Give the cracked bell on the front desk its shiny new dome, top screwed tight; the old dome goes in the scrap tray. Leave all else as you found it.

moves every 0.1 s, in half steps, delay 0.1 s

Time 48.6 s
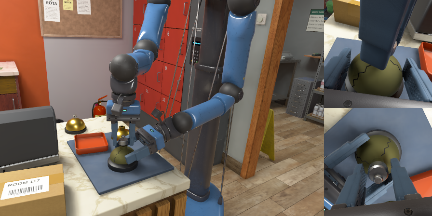C519 R476590418500600500400500493039e487530497 L474598417417528452450500587081e579567500

hold
R500500500500488500500
R500500500500468500500
R500500500500438500500
R500500500500412500500
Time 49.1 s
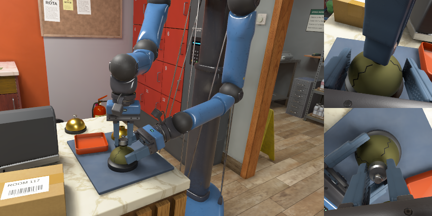C519 R476590418500600500404500471028e487529497 L474598417417528452450500587081e579567500

R500500500500398500500
R500500500500394500500
R500500500500392500500
R500500500500392500500
R500500500499392499500
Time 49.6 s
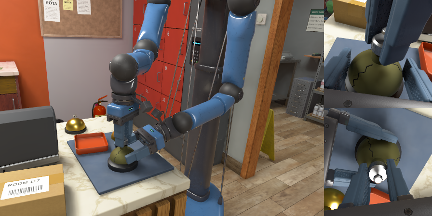C519 R476590418500600500472500404028e487529497 L474598417417528452450500587081e579567500

R500500500500392497500
R500500500501392499500
R501500501500392500500
R501500501500392497500
R500500500501392499500
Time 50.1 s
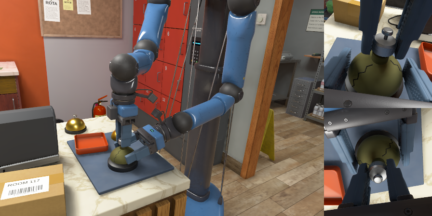C519 R476590418500600500568500427028e487529497 L474598417417528452450500587081e579567500

R501500501501392499500
R500500500501392499500
R500500500501392499500
R500500500501392499500
R500500500500392500500
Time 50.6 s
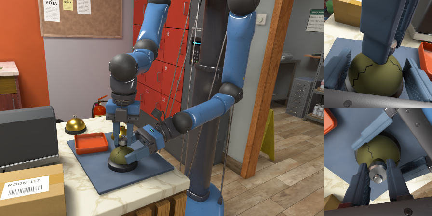C519 R476590418500600501598500520028e487529497 L474598417417528452450500587081e579567500

R501500501500394500500
R501500501500392500500
R500500500499392499500
R500500500499392499500
R500500500500392500500
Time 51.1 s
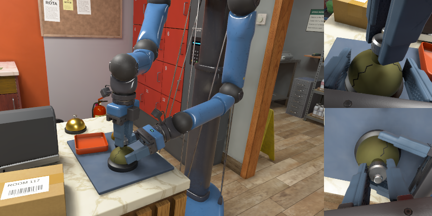C519 R476590418500600500534500594028e487529497 L474598417417528452450500587081e579567500

R500500500500392500500
R500500500500392500500
R500500500500392500500
R500500500500394500500
R501498501500396500500
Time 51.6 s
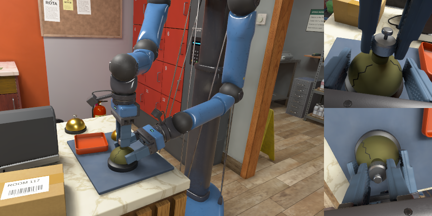C519 R476590418500600500438500578028e487529497 L474598417417528452450500587081e579567500

R501498501500402500500
R500500500500426500500
R500498500500452500500
R500498500500476500500
R500496500
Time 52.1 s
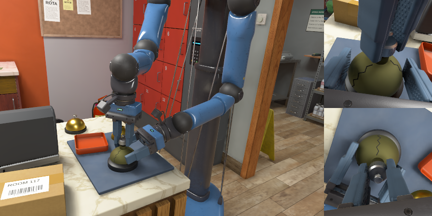C519 R476590418499600500404499529028e487529497 L474598417417528452450500587081e579567500

R500492500
R500492500
R500494500
R500494500
hold
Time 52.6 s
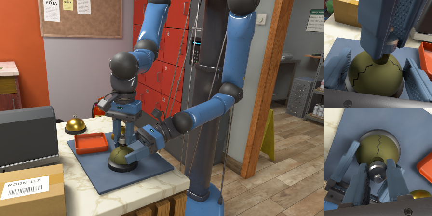C519 R476588418499600500404499529028e487529497 L474598417417528452450500587081e579567500

hold
hold
R496488504 L500500500500500500513
R489480509
R470478519497504500500
R451478531493512502500
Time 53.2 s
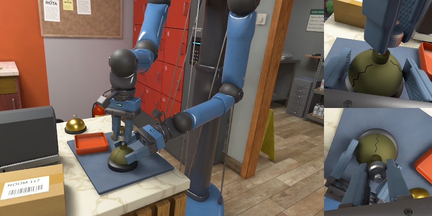C519 R474586419499600500404499529028e486532499 L474598417417528452450500587081e579567500

R441486536486520504500
R441494536482526505500
R444498533481528507500
R444496530482530508500 L501496501
R444496530482530508500 L501490501501500496500
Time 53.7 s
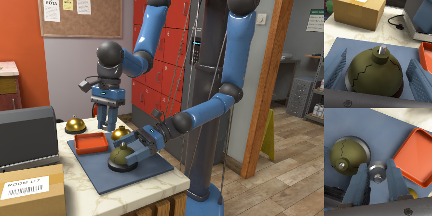C519 R458583428493599485413502549028e481545513 L474598417417528452450500587094e579567500

R444496530481530507500 L500486500504502493500
R444498533481530507500 L499484501509504484500
R444496533481528507500 L501482501514504472500
R435496536481526507500 L504486501515504468500
R427496542483524507500 L504488501515504468500
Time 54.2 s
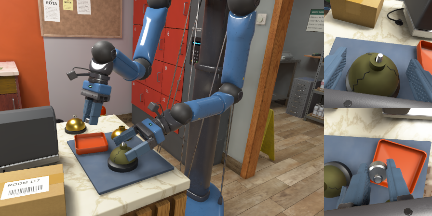C519 R442582437481594470430508571028e480554526 L474594417421544457453501588094e577567498

R421496550492516503500 L504488501517504467500
R417496554 L506488503517504467460
R421496552 L506488503517504467460
R432496546499500501500 L504488504517504467460
R448496534 L504488504515504468500
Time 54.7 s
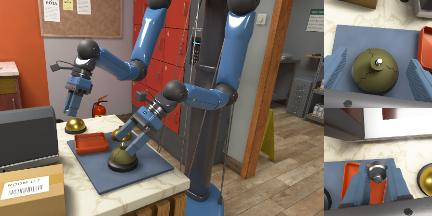C519 R421581451476591467437511577028e473556534 L475591418438572468456502590094e567567489

R465498525 L507486504517504469500
R480498514 L507484504518506468500
R493498505 L507480504517506469500
L506480503512504478460
R500498500 L504482501506502487471
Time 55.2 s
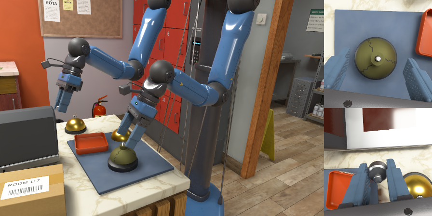C519 R414581455476591467437511577028e471556535 L477586418460590483461500592069e555563478

L503488503
L501494501501500499500
hold
hold
L496510499500500500491
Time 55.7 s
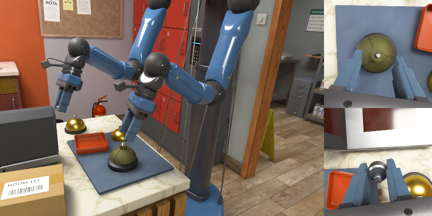C519 R414581455476591467437511577028e471556535 L477584419464592485461500592048e553562476

L493520496
L490528496
L489532498
L491528498
L494518497
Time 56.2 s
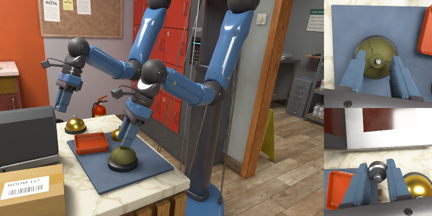C519 R414581455476591467437511577028e471556535 L475591418464592485461500592039e553562477

L496508499
hold
hold
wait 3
L503498500
hold
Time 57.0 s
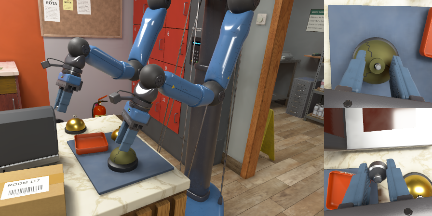C519 R414581455476591467437511577028e471556535 L474592417464592485461500592039e553562477

hold
hold
L500500500500500500473
hold
hold
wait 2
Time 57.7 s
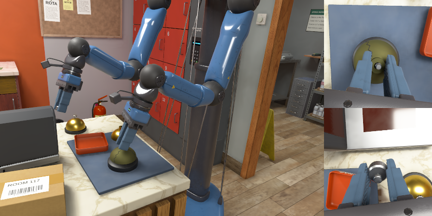C519 R414581455476591467437511577028e471556535 L474593417464592485461500592022e553562477

hold
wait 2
L500488500
L501474501
L500458500
L499446501
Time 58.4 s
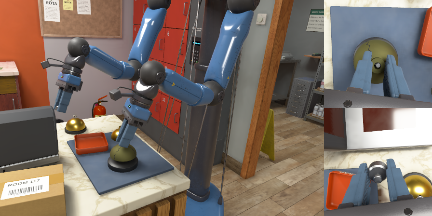C519 R414581455476591467437511577028e471556535 L474588417464592485461500592022e552562476

L488440511
L474444523
L451462539500506500500
L432482555500514500500
L421494564500520500500
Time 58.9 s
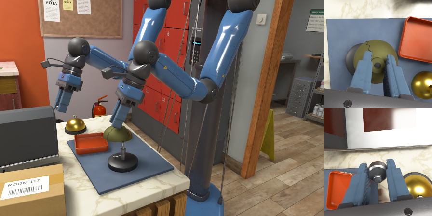C519 R414581455476591467437511577028e471556535 L464576425464592487466500594022e544559474

L417502568500524500500
L421518567500524500500
L431532559499522501500
L449544545499518501500
L469546529501512501500
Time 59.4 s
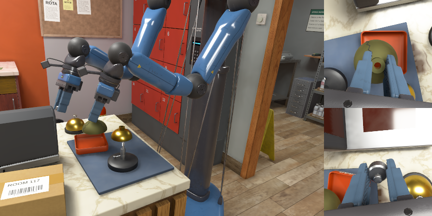C519 R414581455476591467437511577028e471556535 L445583442462592494485501599022e535556477

L484538515
L493524507
L499510501499500501500
hold
hold
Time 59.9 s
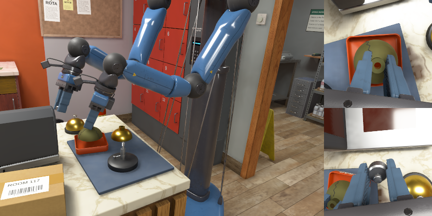C519 R414581455476591467437511577028e471556535 L442589444461592495488500599022e535556478

hold
L500508500
L500520500
L501530501
L501534501
L501530501
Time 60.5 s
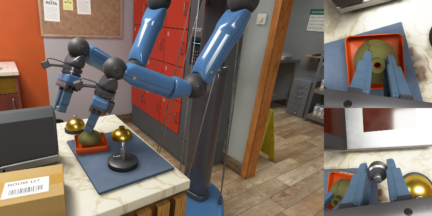C519 R414581455476591467437511577028e471556535 L442594444461592495488500599022e536557479

L501520501500500500524
hold
hold
hold
L500500500
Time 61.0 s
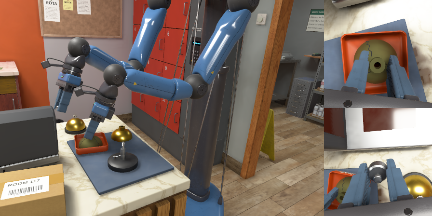C519 R414581455476591467437511577028e471556535 L442598444461592495488500599044e537557479

hold
hold
hold
L506490500
L511478502
L522466509
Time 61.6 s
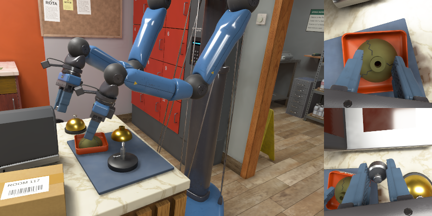C519 R414581455476591467437511577028e471556535 L443596444461592495488500599046e538558479

L535460518500502500500
L551472535500506500500
L567488552500508500504
L573496560501510499500
L570498560501510499500
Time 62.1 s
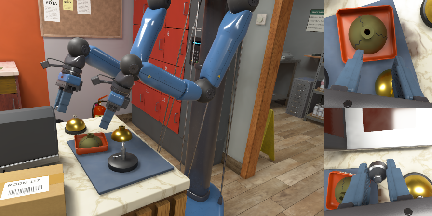C519 R414581455476591467437511577028e471556535 L458590455461592497493500600050e550563486

L561502552500508500500
L549502541
L533502529501502499500
L518500516
L507500507
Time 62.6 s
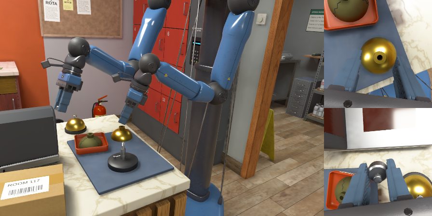C519 R414581455476591467437511577028e471556535 L470590464461592499497500600050e562566491

hold
hold
L497510500500500500489
L493520502
L490530502
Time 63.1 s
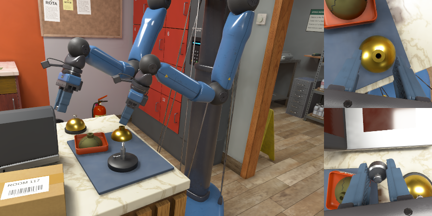C519 R414581455476591467437511577028e471556535 L469592465461592499497500600050e562566491

L487534502
L489530503
L493520502
L497508500
hold
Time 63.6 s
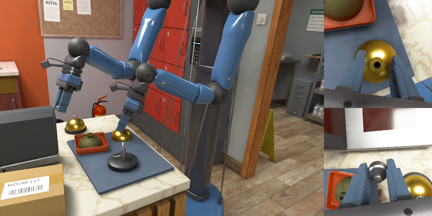C519 R414581455476591467437511577028e471556535 L467599465461592499497500600039e562566492

hold
L500500500500500500473
hold
hold
hold
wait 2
